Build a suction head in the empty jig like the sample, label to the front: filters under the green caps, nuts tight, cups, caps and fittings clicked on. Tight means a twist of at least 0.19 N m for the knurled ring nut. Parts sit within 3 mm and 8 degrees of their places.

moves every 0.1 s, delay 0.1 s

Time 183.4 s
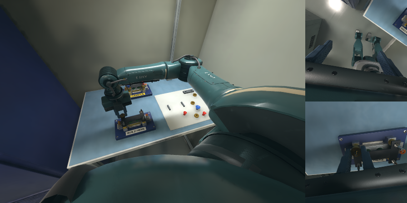C545 R464603327502600501595497530024e536548345 L418538257500600499582500557110e385498191 E466546

R499500499500560500500
R498501499500559500500
R498501499500560500500
R498501499500560500500
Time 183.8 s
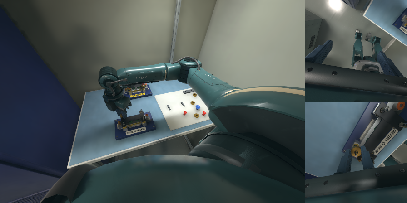C545 R464603327503600501583498444024e536550345 L418538257500600499582500557110e385498192 E466546

R498501499500560501500
R498501499500560501500
R498501499501559501500
R498501499501560500500
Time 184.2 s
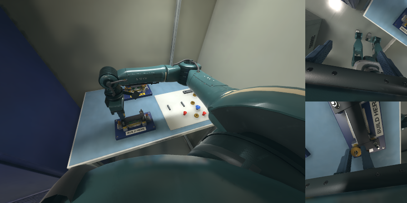C545 R464603327503600500507500400024e536552344 L418538257500600499582500557110e385498191 E466546

R498501499500559500500
R498501499500558501500
R498501499501552501500
R499501500500545500500
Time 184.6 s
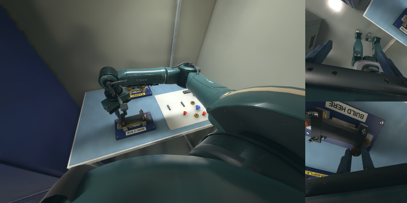C545 R464603327502600501429502430024e536555344 L418538257500600499582500557110e385498191 E466546

R499501500500541500500
R499501500500540500500
R499501500500540500500
R499501500500540500500
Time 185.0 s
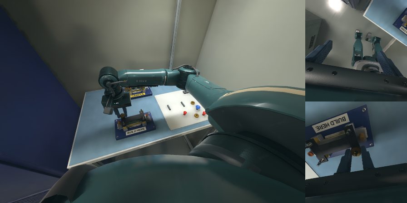C545 R464603327502600500401502484024e536557343 L418538257500600499582500557110e385498191 E466546

R499501500500540500500
R499501500500538500500
R499501500500524500500
R500500500500496500500
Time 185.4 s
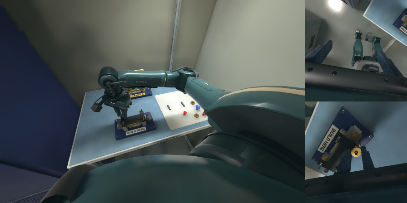C545 R464603327502600500407502538024e536560342 L418538257500600499582500557110e385498191 E466546

hold
hold
hold
hold
R500500500500506500500
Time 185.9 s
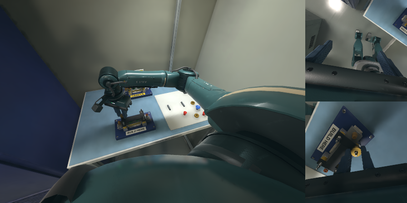C545 R464603327502600500405502531024e536560342 L418538257500600499582500557110e385498191 E466546

R500500500500514500500
R500500500500517500500
R500500500500516500500
R500500500500511500500
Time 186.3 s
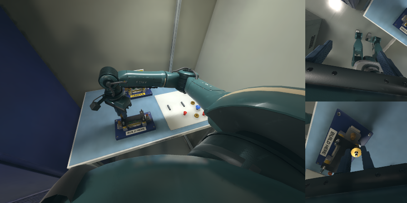C545 R464603327502600500412502548024e536560342 L418538257500600499582500557110e385498191 E466546

hold
hold
R500500500500507500500
R500500500500514500500
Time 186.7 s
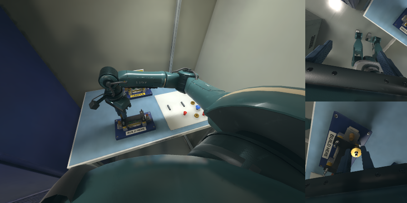C545 R464603327502600500416502555024e536561342 L418538257500600499582500557110e385498191 E466546

R501500500500517500500
R501500500500516499500
R500500500500510499500
hold
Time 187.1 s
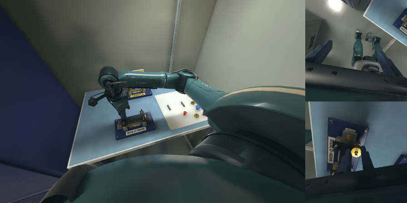C545 R464603327502600500431502572023e536562342 L418538257500600499582500557110e385498191 E466546

hold
R500500499500501500511
hold
hold
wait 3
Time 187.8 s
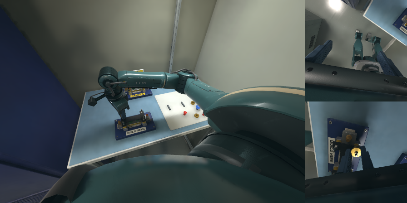C545 R464603327503600500432501573022e536562342 L418538257500600499582500557110e385498191 E466546

hold
hold
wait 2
R501493500
R501485500e501487504
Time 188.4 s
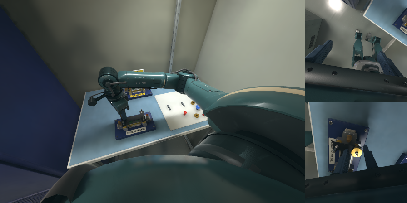C545 R464603327503600500432502574034e535562342 L418538257500600499582500557110e385498191 E466546

R504479501500499500500e504478507
R508477501500498500500e507476507
R512481501500495500500e511483505
R515487502500492500500e515485504
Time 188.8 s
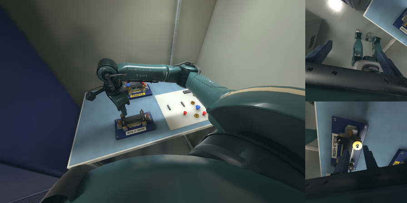C545 R466595327503600501431501573034e537554344 L418538257500600499582500557110e385498191 E466546

R520493502500488500500e522484504
R524498503500484501500e527489502
R528502503500480501500
R531505503501476500500
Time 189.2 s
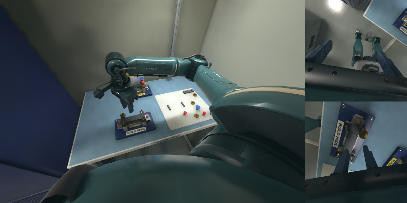C545 R475591328502600501419501559034e546548345 L418538257500600499582500557110e385498191 E466546

R531506504501472500500
R531507504501470500500
R532507504501468500500
R531506504501466500500
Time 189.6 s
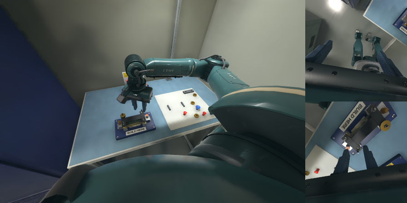C545 R488594330501600502402500522034e562548344 L418538257500600499582500557110e385498191 E466546

R531506504501465500500
R531507504501466500500
R532507504501466500500
R531507504500466500500
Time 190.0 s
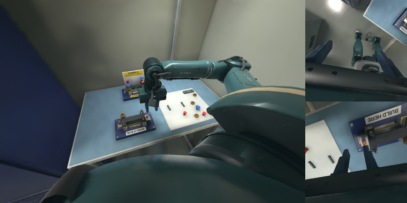C545 R502597331499600502404500471034e578547338 L418538257500600499582500557110e385498191 E466546

R531507504500465499500
R531507503501466499500
R531507503501466500500
R531507504501466500500
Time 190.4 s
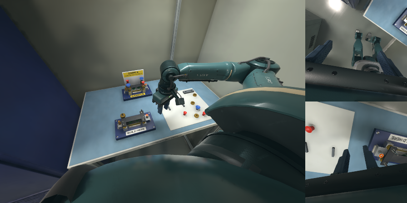C545 R516600333499600501432500426034e592545330 L418538257500600499582500557110e385498191 E466546

R532507504501465500500
R532507503500466499500
R532507503500466499500
R532507504501465499500
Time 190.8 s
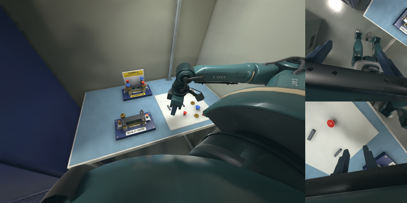C545 R530603334498600500478499403034e604540319 L418538257500600499582500557110e385498191 E466546

R531507504501466499500
R532507504500466499500
R532507504500466499500
R530507504501466499500e510491479
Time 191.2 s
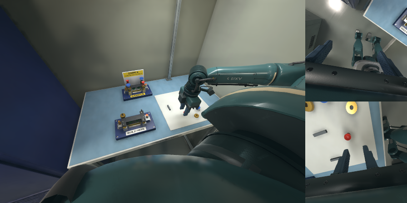C545 R544606336499600498529499404034e612534308 L418538257500600499582500557110e385498191 E466546

R527506503501469499500e509494481
R525505503500472499500
R521505503500476499500
R518505501500479499500
